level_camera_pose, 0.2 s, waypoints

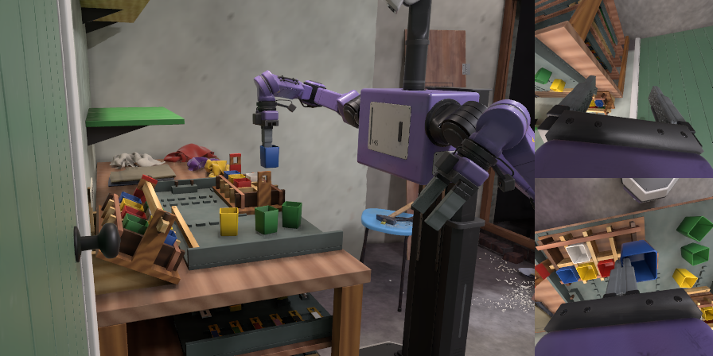R 1 248 1542, 1 100 -4, 35 -4 -93, 2. L 310 260 838, -57 82 5, -8 0 -100, 94. Base. Camera 470, 0 23 97, 100 -1 0
R500562635501600496535496407002 L577565460443582505492500400094 B500500500

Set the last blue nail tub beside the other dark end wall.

R498575639501600497535497406000 L578565459
